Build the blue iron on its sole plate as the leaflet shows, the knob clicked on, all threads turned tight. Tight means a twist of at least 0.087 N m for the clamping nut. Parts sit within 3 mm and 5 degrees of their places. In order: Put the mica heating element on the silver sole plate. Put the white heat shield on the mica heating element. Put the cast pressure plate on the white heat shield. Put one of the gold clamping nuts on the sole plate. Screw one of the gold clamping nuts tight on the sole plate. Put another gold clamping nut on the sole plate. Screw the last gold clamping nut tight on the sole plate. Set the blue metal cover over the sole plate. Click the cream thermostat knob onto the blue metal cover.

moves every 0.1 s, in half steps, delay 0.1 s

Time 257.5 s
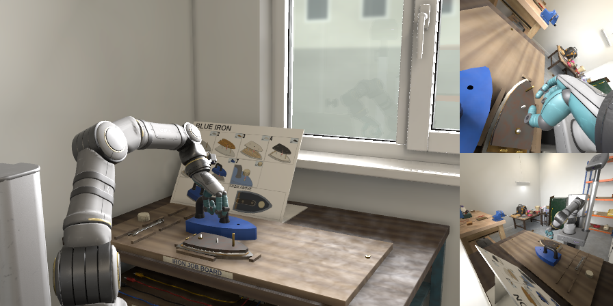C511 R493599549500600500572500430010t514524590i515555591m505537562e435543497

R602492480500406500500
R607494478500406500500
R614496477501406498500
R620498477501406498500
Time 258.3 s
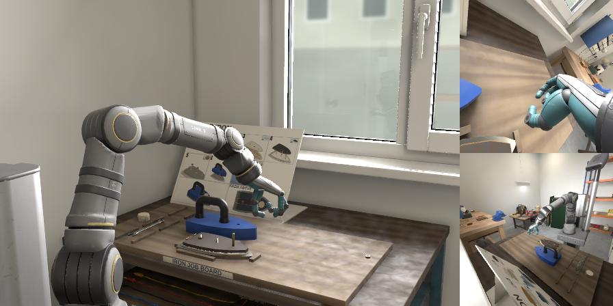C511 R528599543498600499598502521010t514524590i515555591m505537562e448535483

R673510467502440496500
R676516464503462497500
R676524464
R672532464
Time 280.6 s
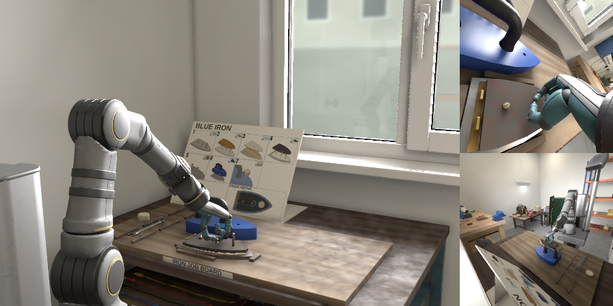C511 R491614546500600500596500527001t515528590i516546592m505538553e443530471

Ri502490493
R500500500
hold
R500500500500510500500
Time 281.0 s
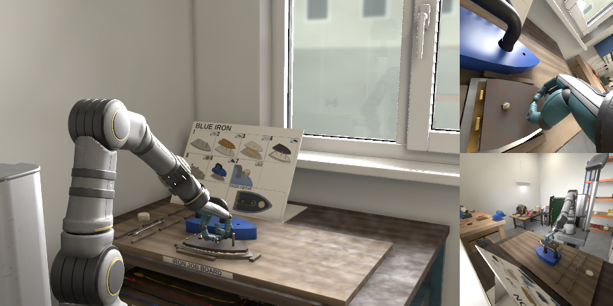C511 R491614546500600500596500527002t515528590i516546592m505538552e443530471

R500500500500536500500
R501500498500564500500
R499500497500584500500
R499500497500584500500
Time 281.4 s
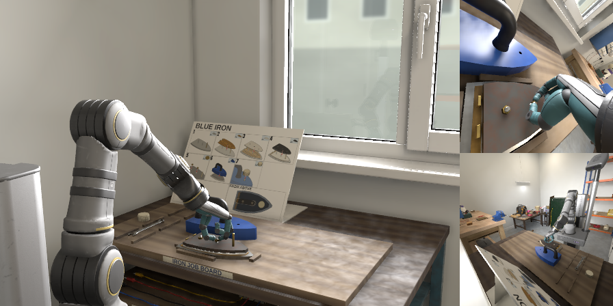C511 R491614546499600500600501508002t515528590i516546592m505538552e443531476

R498500499500560500500
R498500499500534500500
hold
hold
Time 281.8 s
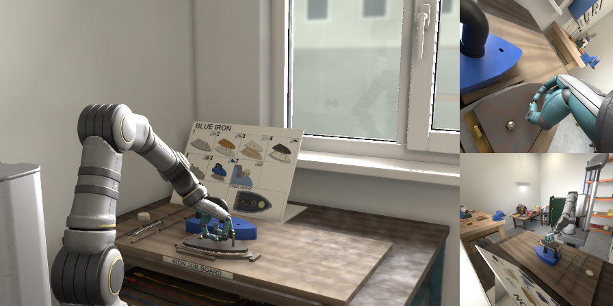C511 R491614545499600500597501477002t515528590i516546592m505538552e444534481

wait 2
Rt501505498i501494496
Rt500501500i500499500
R500502500t500499500i500501500
Rt500498500i500502500
Rt500497500i500502500
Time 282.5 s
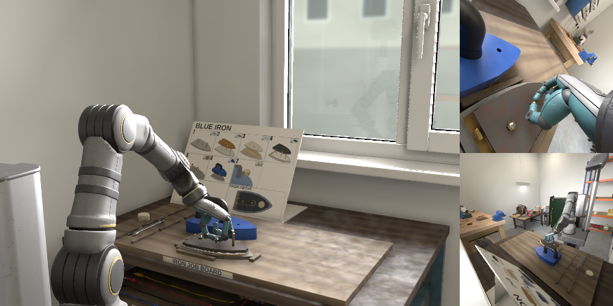C511 R491614545499600500597501475003t515528590i516548593m505538552e444534481

Rt500496500i500502500
Rt500496500i499507499m500499503
Rt500499500i499506499m500498506
Rt500500501m500498506
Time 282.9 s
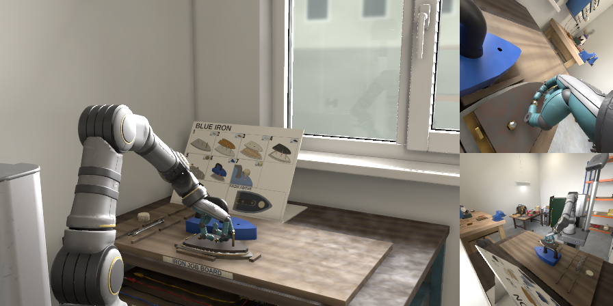C511 R491615545499600500597501476009t515524590i516552592m505537554e444534482

Rt500501501i499501500m500500505
Rm500500504
hold
Rm500500502
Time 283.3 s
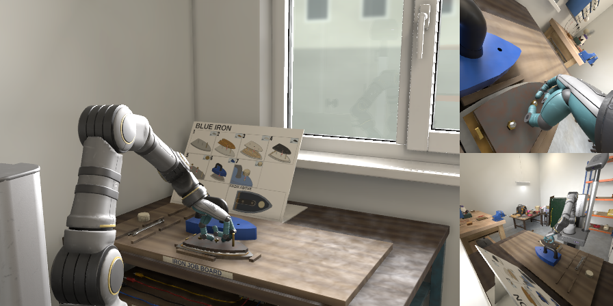C511 R491615545499600500597501476009t515524591i514555592m505536561e444534481

hold
R502498501500484500500
R502498501500442500500
R504498502500400500500
R502500501500368500500
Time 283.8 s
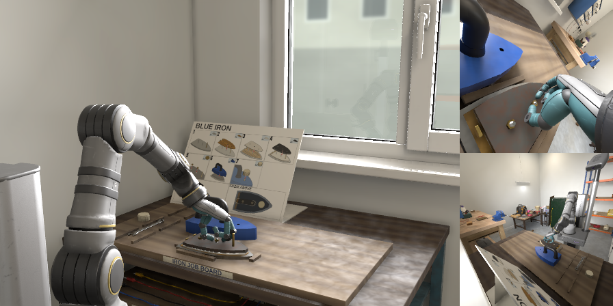C511 R491614546499600500599501489009t515524591i514555592m505536562e444532477

R499500502500362500500
R499500502503378499500
R499498502503398499500
R501496503503414499500
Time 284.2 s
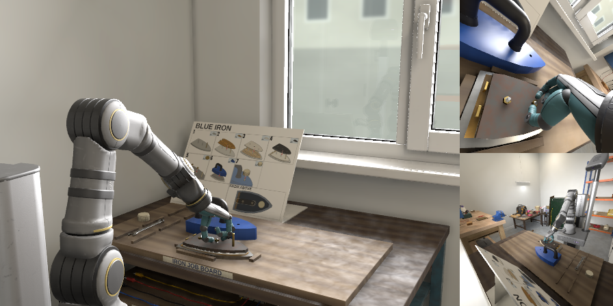C511 R491615546498600499584502554009t515524591i514555592m505536562e443529467

R503496503503420499500
R503498503503424499500
R505498504503426499500
R503498503503428499500
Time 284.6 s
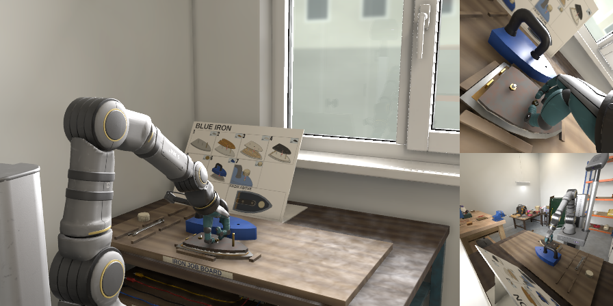C511 R491615546498600499555502584009t515524591i514555592m505536562e444529465

R503498503503424499500
R500498504503406499500
R500496506504382500500
R497496507504362500500
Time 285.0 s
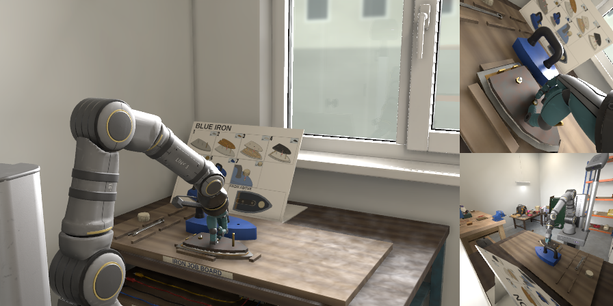C511 R491615546499600498516502599009t515524591i514555592m505536562e449530468

R498496506506350502500
R497498503504346502500
R498498499504350502500
R499500497502386501500
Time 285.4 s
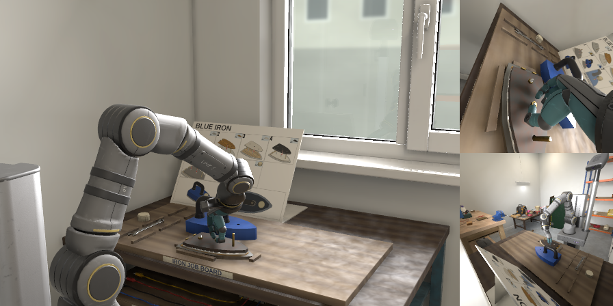C511 R490614547500600499444501583009t515524591i514555592m505536562e460536477

R499500497501430503500
hold
hold
R501500498500496500500
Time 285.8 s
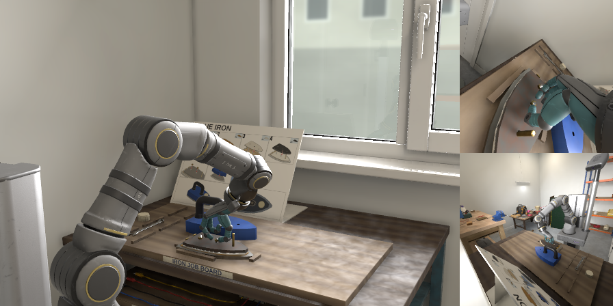C511 R490614547499600500416500554009t515524591i514555592m505536562e465540482

hold
hold
Rt500502500i500498500
Rt500505500i501495500
Rt500504500
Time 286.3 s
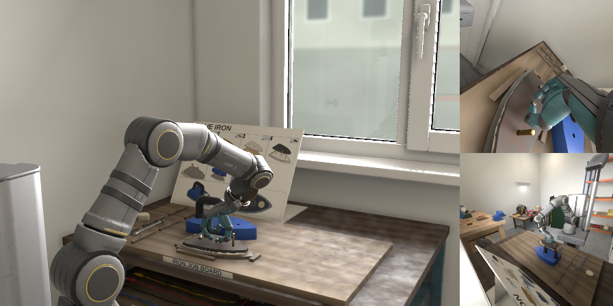C511 R490614546500600500415500553007t515525591i515554592m505536562e465540482

Rt500498500i501495500
Ri500495500
Ri500495500
Ri500495500
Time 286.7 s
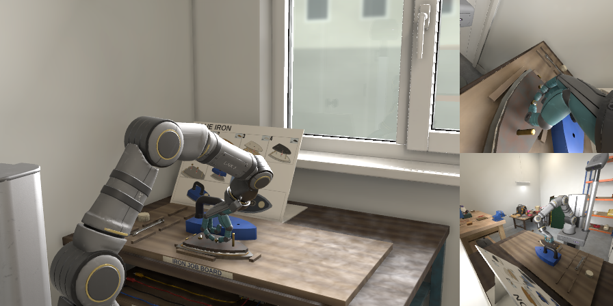C511 R490614546500600500415500553005t515525591i515548592m505536562e465540482

Rt500501499i500499499
Rt500504498i500497497m500500499
Rt500507497i501495496m500500497
Rt500505498i501496497
Rt501502499i501497498m500500497
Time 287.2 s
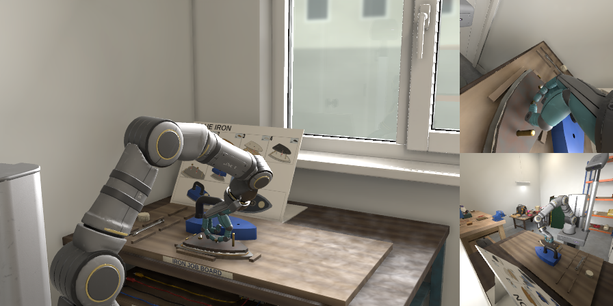C511 R490615546500600500415500553002t515527590i516546591m506536560e465540482

Rm500500497
hold
Rm500500497
hold
R500498500500504500500
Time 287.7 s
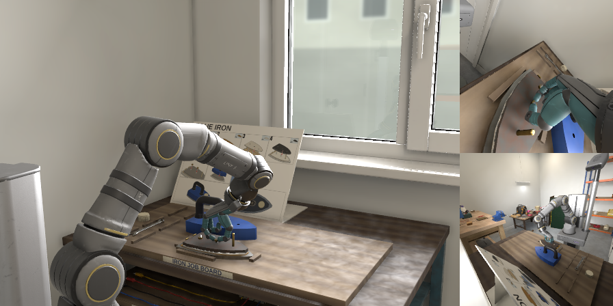C511 R490614547500600500415500553002t515527590i516546591m506536556e465540482

R502498501500534500500t499502500i500496498m500501498
R502498501500572500500t500503500i501495498
R502498501500606500500
R504500500500624500500
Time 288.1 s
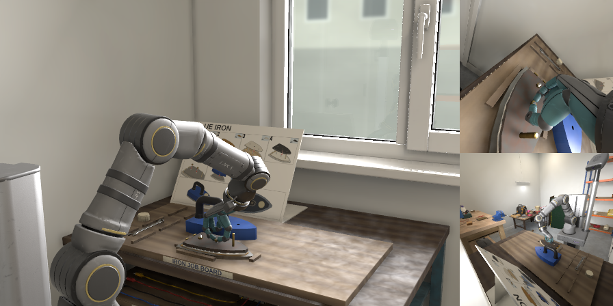C511 R490614547500600500433500574003t514526590i516546592m506537554e461536478

R505500498500630500500t501505498i500495497
R503500497500628500500t501507497i500494497m500500499
R503500497500598500500
R503500497502560501500t502508496i502493496
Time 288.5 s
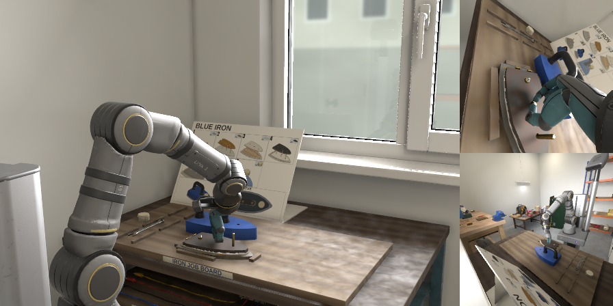C511 R491614547500600500492500600003t514526590i516546592m506537553e451531469

R501500498502528501500t502509496i502491495
hold
Ri500491494
Rt502509496
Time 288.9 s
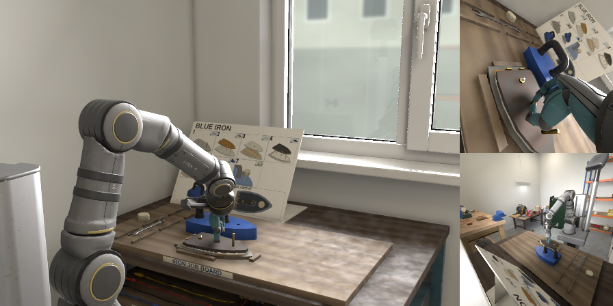C511 R491614547500600501504499600002t514527590i517546592m506537553e449530468

hold
hold
R500502500498502499500
R500502500497524501500
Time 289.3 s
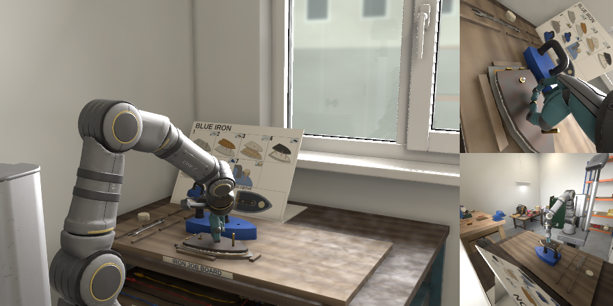C511 R491614546500600500504500600001t514528590i520545592m506537553e449530468

R501502498497552501500
R501502498498574499500
R501502498500582500500
R501502498501580498500t504508497i497491494
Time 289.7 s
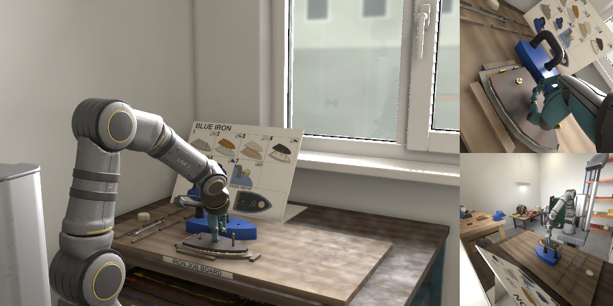C511 R491614546499600498534502594000t513528589i520545591m506537553e446529465

R500502500503574499500
R500502500503574499500
R500502500500580500500
R503502499501590498500
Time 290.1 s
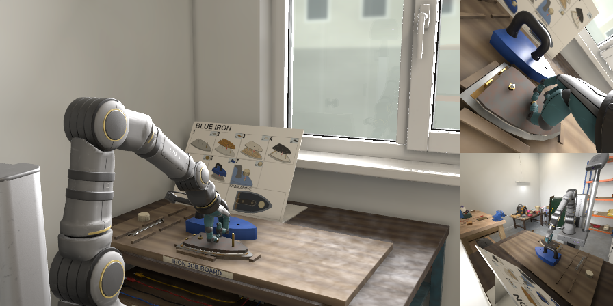C511 R491614546498600499568502573001t513528590i519546592m506537553e443529465

R503502499499602497500t505507497i498490494
R503502499500614496500
R501502498500626496500
R501502498500632496500
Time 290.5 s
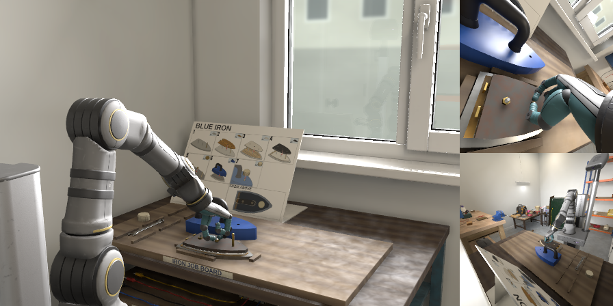C511 R491614546498600500596502527001t516528590i518546592m506537553e443530471

R499502497500614496500
R499502497499578497500
hold
hold
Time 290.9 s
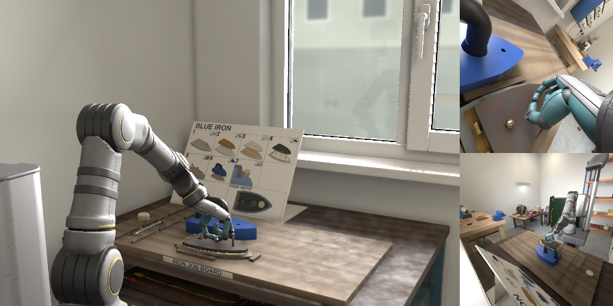C511 R491614545499600501598501478001t516528590i518545592m506537553e444533481

hold
hold
hold
Rt501504499i499494497
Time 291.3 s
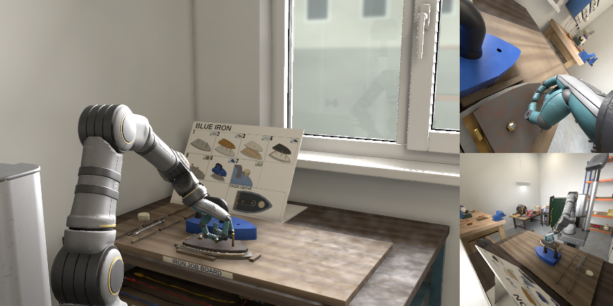C511 R491614545500600500597501476001t516528590i518545592m506537553e444534481

Rt500499500i500499500
Ri500501500
Rt500498500i501502500
Rt500497500i501503500
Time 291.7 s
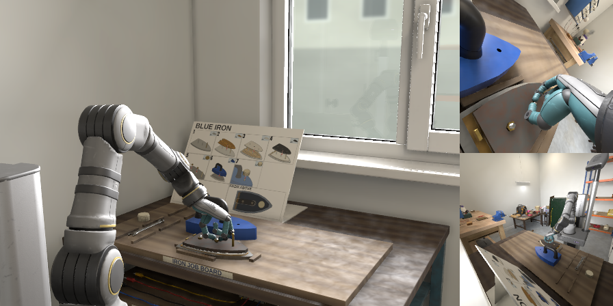C511 R491614545500600500597501476003t516527590i517547592m506537553e444534481

Rt500496500i501503500
Rt499497501i500508500m500499504
Rt499499501i498506500m500499506
R502500501t499501501m500499506
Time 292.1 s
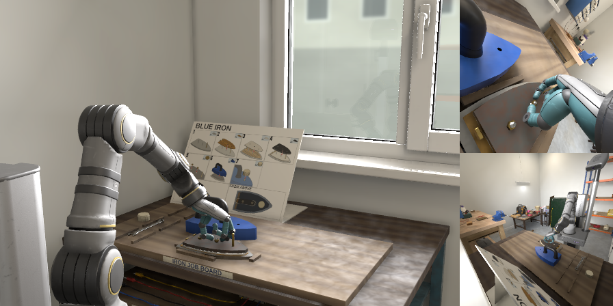C511 R491615545499600500597500476009t516523590i518554592m506536556e444534481

Rt499501500i498501499m500500505
Ri498500500m500500504
hold
Ri499500500
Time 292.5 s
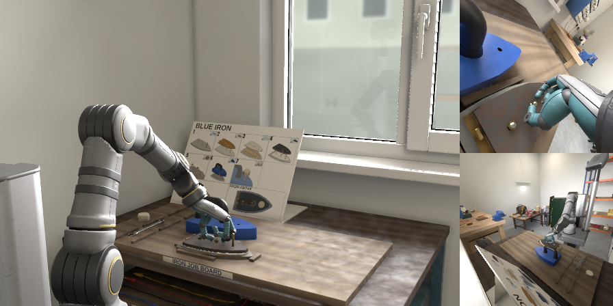C511 R491615545500600500597500476009t515524590i515555592m506536562e444534481

hold
R502500501500476500500
R502500501500434500500
R502500501500392500500
R501500503502364501500
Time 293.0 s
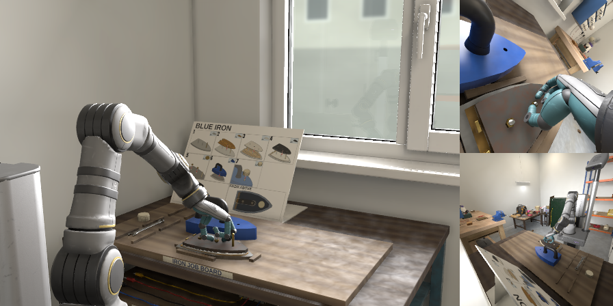C511 R491615546499600500600501500009t515524590i515554592m506536562e444532477

R499498502502364501500
R499498502502382501500
R501496503503402499500
R501498503503416499500
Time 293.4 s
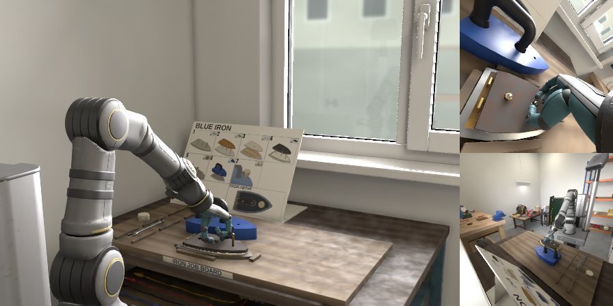C511 R491615546498600499579502561009t515524590i515555592m506536562e443529466

R504498502503424499500
R504498502501426498500
R506498502502428496500
R503498503503428497500
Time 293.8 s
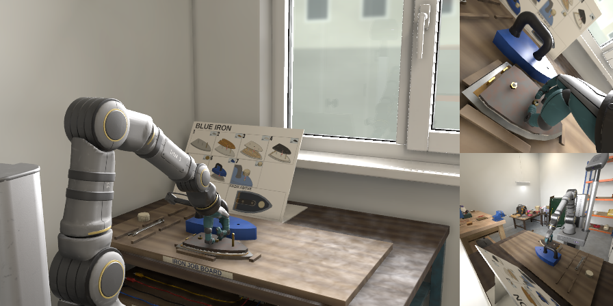C511 R491615546499600499550502587009t515524590i515555592m506536562e444529465

R500498504503424499500
R500498506502402501500
R500496506504378502500
R498496506504358502500
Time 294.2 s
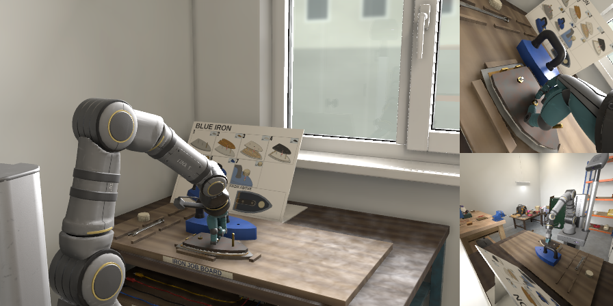C511 R491615546499600498506503600009t515524590i515555592m506536562e449530468

R498496506506348500500
R497498503506346502500
R498498499504352502500
R499500497503390503500
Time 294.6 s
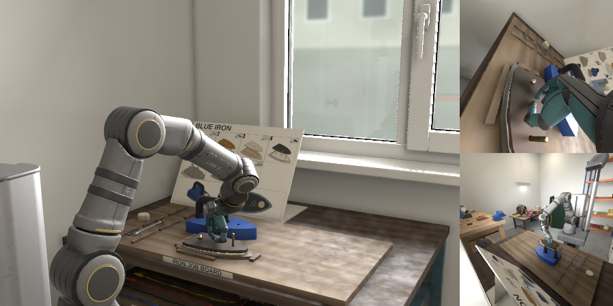C511 R490615547500600499433501575009t515524590i515555592m506536562e461536478

R502500496501434503500
hold
hold
R500500500
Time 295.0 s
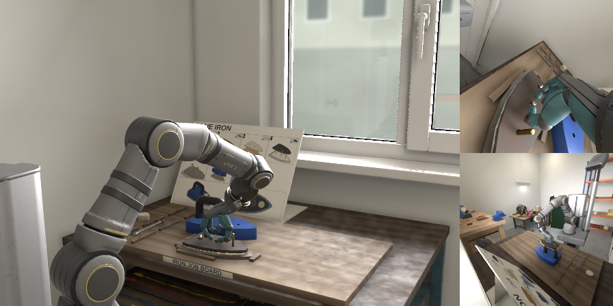C511 R490615546499600500415499553009t515524590i515555592m506536562e465540482

hold
Rt499503500i500497500
Rt500505500i501495500
Ri501495500
Rt500498500i501495500
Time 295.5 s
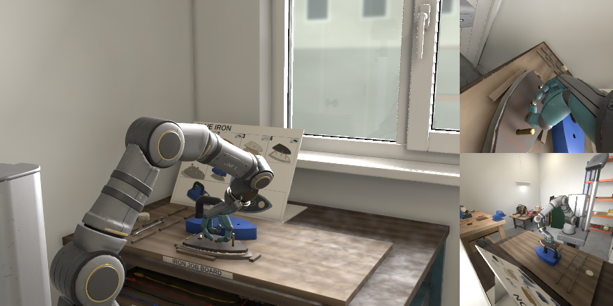C511 R490615546499600500415499553004t515527591i515551592m506536562e466540482

Ri500495500
Ri500495500
Ri500495500
Rt500502499i500498498
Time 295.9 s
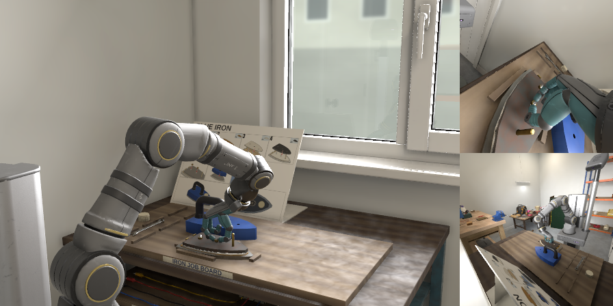C511 R490615547499600500415499553004t514524590i515546593m506536562e465540482

Rt501506498i501496496m500500498
Rt501509496i502493494m500500497
Rt501507497i502494496
Rt500503499i500496498m500500497
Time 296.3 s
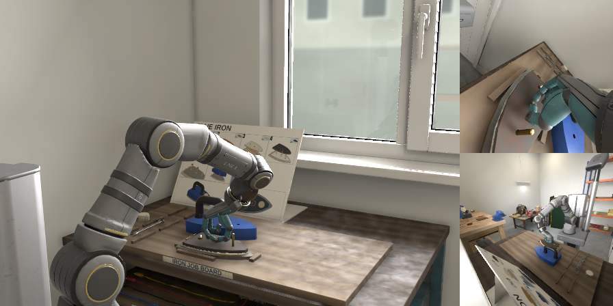C511 R490615547499600500415499553002t515527590i517546591m506536559e465540482

Rt500502499i499497498m500500497
hold
Rm500500497
hold
R500500500500508500500
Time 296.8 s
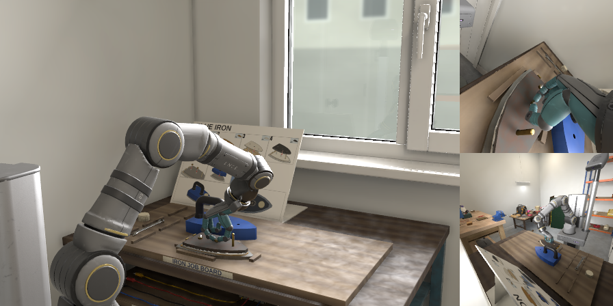C511 R490615547499600500415499553002t515527590i516546591m506536555e465540482

R502500501500544500500
R502500501500588500500t501503499i501495498m500501499
R503498499498626499500
R503498499498644499500t500504499i501494498m500501499
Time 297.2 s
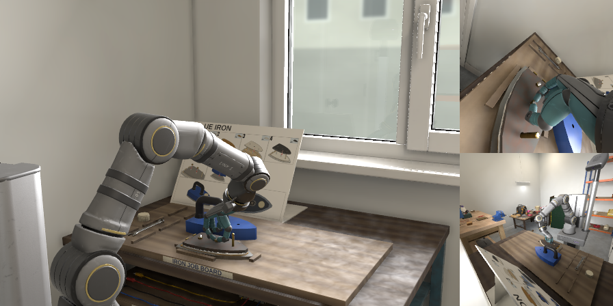C511 R491615547500600500437500578002t515527590i516546591m506537554e461536477

R503500497498650499500t500506498i501494497m500501499
R504500495500648500500t501507497i501493496
R502500496500630500500t501508496i501492495
R502500496503608499500t501509496i501491494
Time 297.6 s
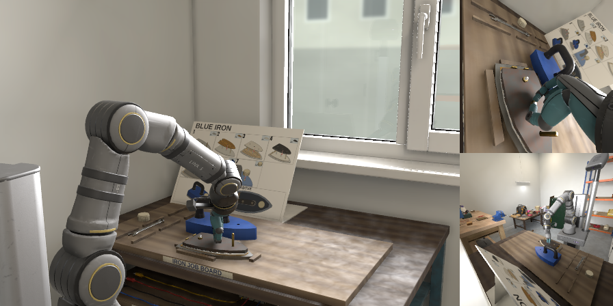C511 R491615546499600498508502600001t514528589i516545592m506538553e449530468

R501498498503588499500i502491495
R500498500503578499500
R500498500503574499500t502508497
R500498500501572498500
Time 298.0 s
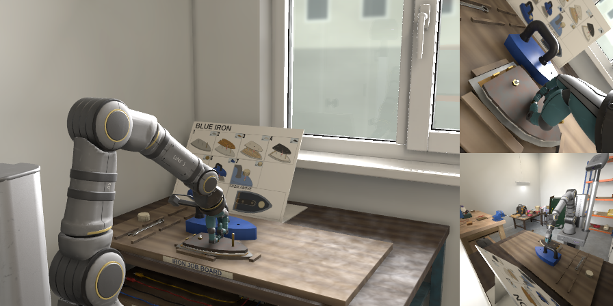C511 R491615546498600499551502586001t514528589i516545592m506538553e444529465

R500498500501574498500
R502498501501574498500
R502498501500588496500
R503498499500610496500
